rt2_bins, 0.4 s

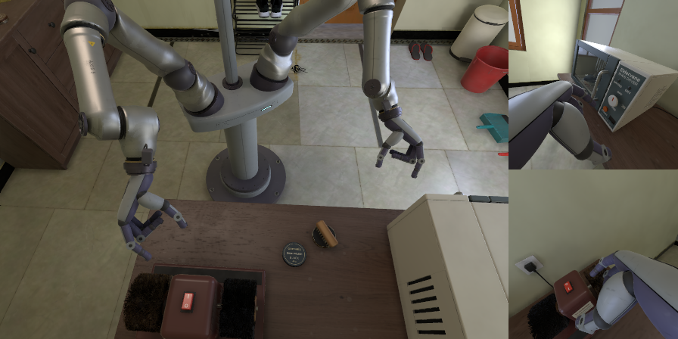R 594 -418 1043, 69 28 -67, 23 -96 -17, 48, tips 16 3 137, 27 99 138, 6 36 98, -11 31 88. L 651 251 913, 52 -56 -65, -73 -68 0, 51, tips 16 -1 137, 27 -101 138, 6 -37 98, -11 -30 88. Camera 844 -299 1618, -47 20 -86, 44 90 -3

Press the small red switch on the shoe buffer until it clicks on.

0 119 126 131 128 128 128 139 128 128 128 128 128 128 128 128 128 128 128 128 128 128 128 128 128 128 133 128 128 128 128 128 128 128 128 128 128 128 128
